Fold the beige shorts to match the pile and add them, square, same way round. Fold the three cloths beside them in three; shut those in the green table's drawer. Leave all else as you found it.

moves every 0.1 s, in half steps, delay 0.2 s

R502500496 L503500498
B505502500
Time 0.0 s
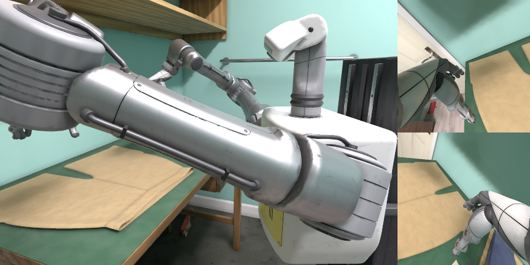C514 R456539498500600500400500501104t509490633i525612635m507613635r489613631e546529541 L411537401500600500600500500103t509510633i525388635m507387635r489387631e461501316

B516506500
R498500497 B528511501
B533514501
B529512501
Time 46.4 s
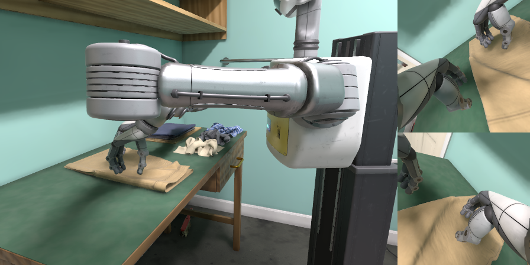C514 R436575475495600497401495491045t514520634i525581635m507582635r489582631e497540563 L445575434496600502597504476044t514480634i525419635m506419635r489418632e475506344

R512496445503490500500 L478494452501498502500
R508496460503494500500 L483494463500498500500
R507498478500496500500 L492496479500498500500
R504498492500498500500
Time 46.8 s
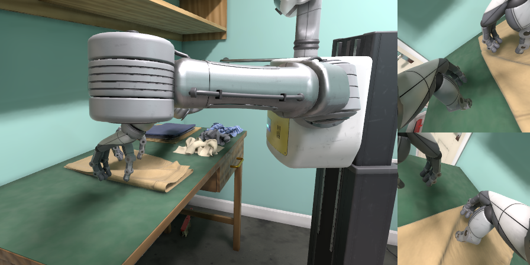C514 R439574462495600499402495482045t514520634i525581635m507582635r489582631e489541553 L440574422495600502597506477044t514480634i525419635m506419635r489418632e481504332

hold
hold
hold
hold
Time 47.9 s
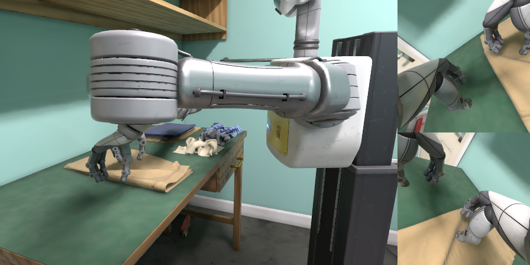C514 R439574460495600499402495481045t514520634i525581635m507582635r489582631e488541551 L439574420495600502597505478044t514480634i525419635m506419635r489418632e482504330

B474533453
B467542440
B463548431
B461551428
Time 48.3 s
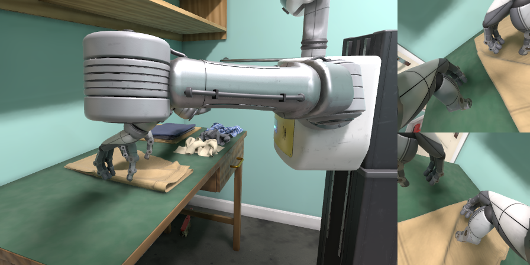C514 R447574464495600500401495488045t514520634i525581635m507582635r489582631e503541551 L444574425495600502595505470044t514480634i525419635m506419635r489418632e480504331

B462551428
B465546434
B470539444
B476530457
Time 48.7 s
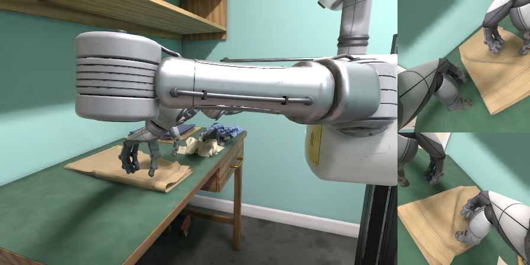C514 R470574470495600501400495508045t514520634i525581635m507582635r489582631e542541544 L459574432495600503588505452044t514480634i525419635m506419635r489418632e475504333

B485519473
hold
hold
hold
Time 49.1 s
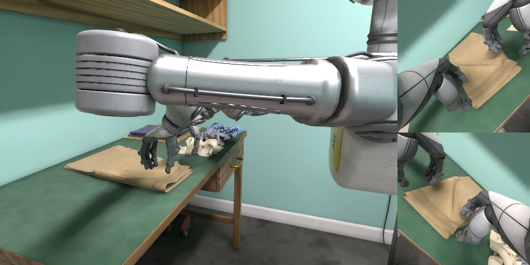C514 R486574473495600501402495521045t514520634i525581635m507582635r489582631e565541536 L470574437496600503580505441044t514480634i525419635m506419635r489418632e473504336

hold
hold
hold
hold
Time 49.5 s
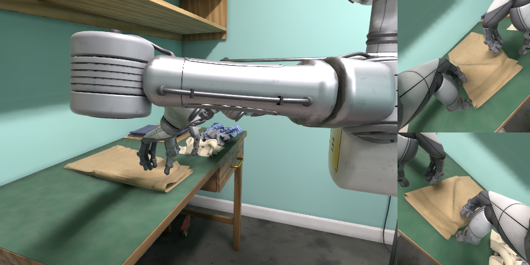C514 R485574472495600501402495521045t514520634i525581635m507582635r489582631e564541535 L469574436496600503580505441044t514480634i525419635m506419635r489418632e473504334

hold
R497508495 L497508500
R493516493 L493516500499500498500
R488528489 L488528501
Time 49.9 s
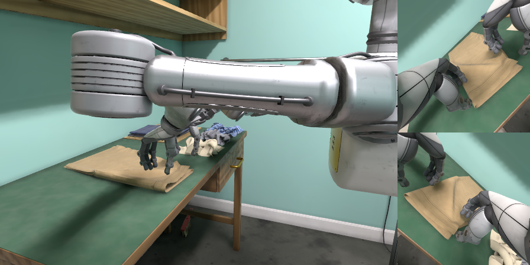C514 R485574472495600501402495521045t514520634i525581635m507582635r489582631e564541535 L469574436496600503580505441044t514480634i525419635m506419635r489418632e473504334

R485536489 L487534502498500497500
R489540491 L490540502498500497500
R494542495 L493540500
R497538495 L499538498499500498500
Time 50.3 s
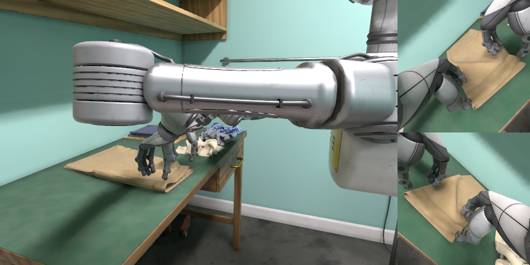C514 R482580470495600501402495521045t514520634i525581635m507582635r489582631e563544533 L466580437498600502580503441044t514480634i525419635m506419635r489418632e472507335

R499534496 L500534497
R500526497 L500528497
R502520499 L500520497
hold
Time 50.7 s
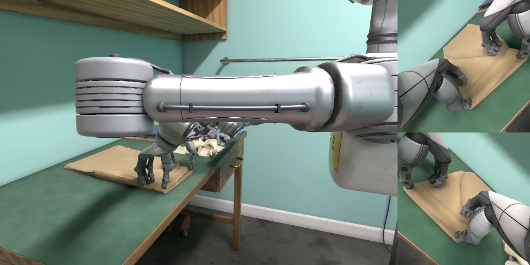C514 R482587470495600501402495521045t514520634i525581635m507582635r489582631e564549532 L466587437499600501581501441044t514480634i525419635m506419635r489418632e472512337

Lm501499500
R500506497t500500501
hold
Ri500499500m500498500r500498500 Lt500499500i500501500m500501500r500502500
R499506498t501504500i500496500m500495500r500495500 L497504500t501496500i500504500m500504500r500505500
R496504498t501505500 L496504501r500506500
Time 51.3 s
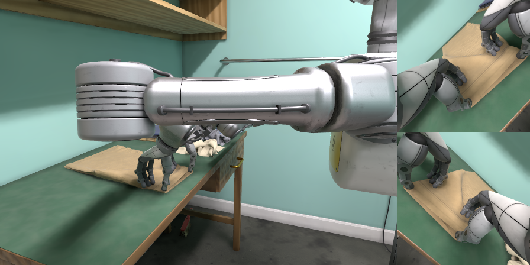C514 R482588470495600502402495521045t514521634i525581635m507582635r489582631e564551531 L466588437499600501581502441044t514480634i525419635m507419635r489418632e472513337

R494504499i500496500m500495500r500495500 L496504501i500504500m500504500r500506500
R493504500t500501500i500496500m500495500r500495500 L496504501t501497500i500505500m500504500r500506500
R493504500i500496500m500495500r500495500 L496502501t501497500m500504500r500506500
R492504499i500496501m500495500r500495500 L494504502t501496500i500505500m500504500r500506500
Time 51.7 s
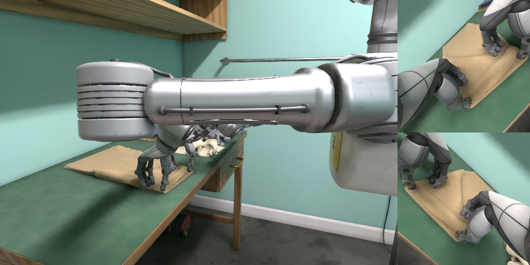C514 R481588470496600501402495521040t514521634i525578635m507577635r489577631e564550531 L465588438499600501580502441038t514477634i525422635m507423635r489424632e472513338

R493506500i500496501m500495500r500495500 L497504502i500505500m500504500r500506500
R493506500i500495500m500495500r500495500 L497504502t501496500i500505500m500504500r500506500
R493504500i500493500m500494500r500495500 L496504501t501496500i500505500m500504501r500506500
R493506500i500493500m500494500r500495500 L494504502t501495500i500505500m500504501r500506500
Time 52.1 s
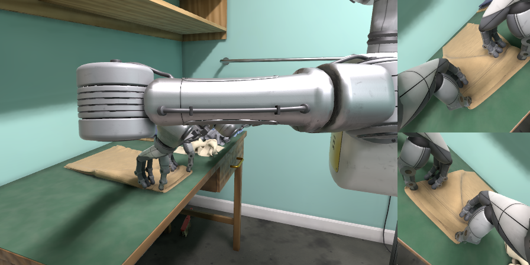C514 R480588470496600501402495521038t513518635i525572636m507571636r489570631e563550531 L464588438499600501581502441031t514475634i525428635m507428635r489432632e472513338

R493506500i500494500m500494500r500495500 L494504502t501495500i500505500m500504500r500506500
R494506499i500493499m500494499r500495500 L497504502t501494500i500505500m500505500r500506500
R494506499i500492499m500494499r500495500 L497504502t501494500i500506500m500505500r500506500
R494506499m500494499r500495500 Lt501493500i500506500m500505500r500506499
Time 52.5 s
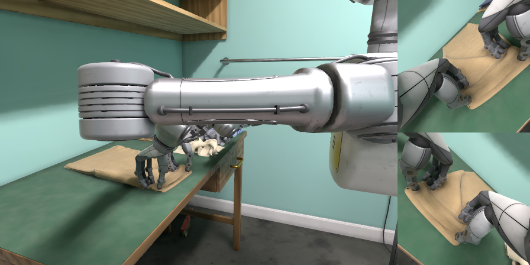C514 R478588471496600501402495521032t513517635i525566636m507565636r489564631e563550531 L463588439499600501581502441023t515472634i525433636m507433635r489439632e472513339

Ri500494500m500495500r500495500 L499504498t501492500i500506500m500505500r500506499
Ri500494500m500495500r500495500 Lt501491500i500507500m500505500
Ri500493499m500495500r500495500 Lt501497499i499508499m500506500
Ri500493498m500494499r500495500 Li499509498m500506499
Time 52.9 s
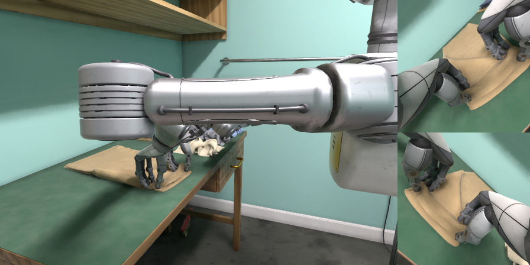C514 R477588471496600501402495521026t513517635i525559636m507559635r489558632e562550530 L462588440499600501581502441015t515469635i525438636m507438636r489446631e472513339

Rt501509499i499497499m499498499 Li499508498m500507499
Rt503526495i497490496m499495497 Lm500507499
Rt505542488i495482492m499491495 Lt501494499i499503499m500502499
Rt506548480i493477487m499487493 Lt503478494i497511496m499506497
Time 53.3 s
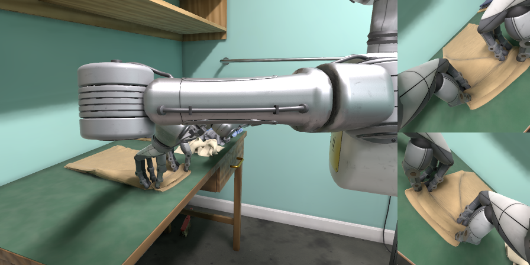C514 R477588471495600501402495521020t513517635i525553635m507554636r489552632e562550530 L462588440499600501581502441009t515469635i525444636m507442636r489449631e472513339

Rt505541481i493477487m499486493 Lt505462485i495519491m499510494
Rt505541481 Lt507453476i493525487m499514492
Rt505540481m498485493 Lt506455476
R502502499t505541481i493478487e510492510 L502502496t506457477i493526486m497515492
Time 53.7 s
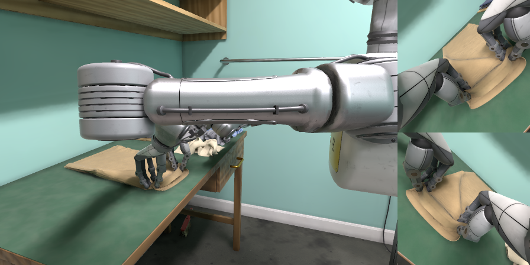C514 R477588471495600501402495521002t516533633i525550634m507553635r489552632e562550530 L462588440499600501581502441004t516465634i525446636m507443636r489449631e471513339

R504494499t505541480 L502494496t506456477i492527486
R505486497499500498500t505542480 L505484497t506456477
R505476497499500496500t505541481 L507474495t506456477
R507468495499500496500t505541481 L507468495499500498500t506456477m495516492
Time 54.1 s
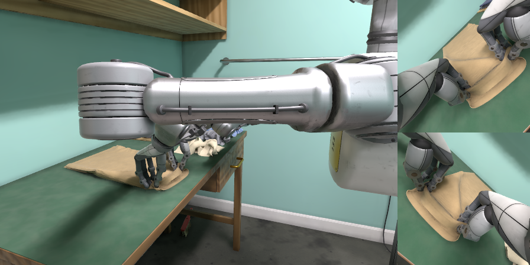C514 R477588471495600502402495521002t516534633i525551635m507553636r489552632e562549531 L462588440499600501581502441002t516462634i526445636m510443636r489449631e472513339

R507464495499500496500t505540480 L505466494t506456476
R505468494t505541480 L505468494t506456476
R505472497499500496500t505541480 L507472495t506456476
R503476498t505541480 L505478497t506455476
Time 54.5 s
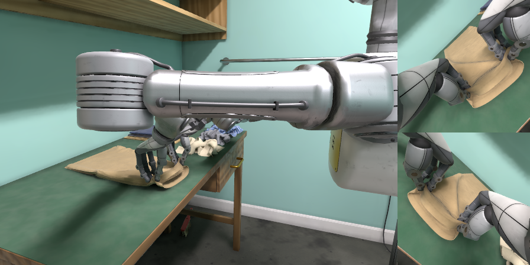C514 R478582471498600501402497521001t516535633i525552635m507553636r489552632e561545531 L463582439500600501581501441001t516462634i526445636m510443636r489449631e472509338

R502482496t505540480 L502484496499500498500t506455476
R502488496t505540479i492475486 L502488496t506455476m495517491
Rt505540479 Lt506455476
Rt505540480 Lt506455476
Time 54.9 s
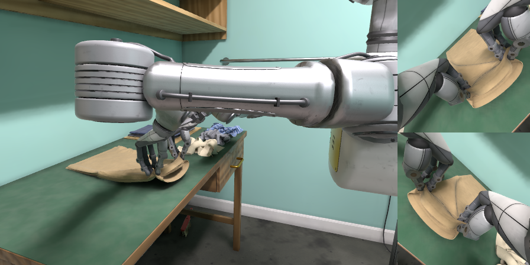C514 R479577470499600500402499521001t516535633i525552635m507553636r489552632e560542531 L464577439500600500581500441001t516462634i526445636m510443636r489449631e472506338

Rt505540480 Lt506455476
Rt505540480 Lt506455476
Rt505540480 Lt506455476
Rt505540480 Lt506455476
R502502496t505540480 L501502494t506455476
Rt505540480 Lt506455476
Rt505540480 Lt506455476
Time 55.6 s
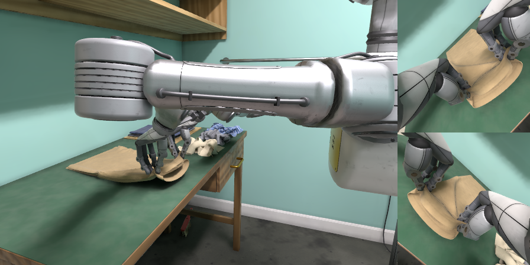C514 R479576470499600500402499522001t516535633i526552635m507553636r489552632e560542531 L464576439500600500581500441001t516462634i526445636m509443637r489449631e472506338

Rt505540480 Lt506455476
Rt505540480 Lt506455476
R500498497t505540480 Lt506455476
R507488495499498498500t505540480 L507488495t506455476
R513476494t505540480 L511476492t506455476
R519462492500498500500t505540480 L519460489500498500500t506455476
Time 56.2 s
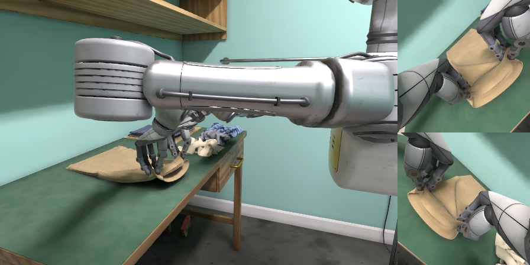C514 R479576470500600500402500521001t516535633i526552635m507553636r489552632e560542531 L464576439500600500581500441001t516462634i526445636m509443637r489449631e472506337

R521452488502498499500t505540480 L525452487500496500500t506455476
R522446487502496499500t505540480e506466515 L527448486t506455476
R524444488t505540480e505460514 L527448486500498500500t506455476
R524446488500496500500t505540480 L525448487500498500500t506455476
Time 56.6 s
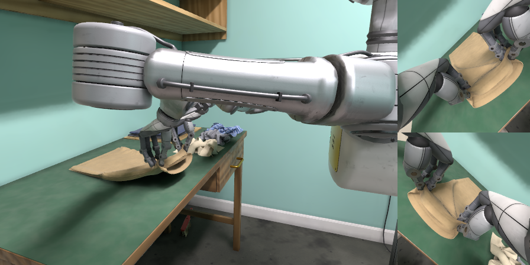C514 R483568469500600500402500520001t516535633i526552635m507553636r489552632e559538532 L468568437500600500582500442001t516462634i526445636m509443637r489449631e473502336

R524446488t505540480 L525444487500496500500t506455476
R524446488t505540480 L525446487t506455476
R524446488500496497500t505540480 L525446487499498498500t506455476
R524446488t505540480 L525446487499498498500t506455476
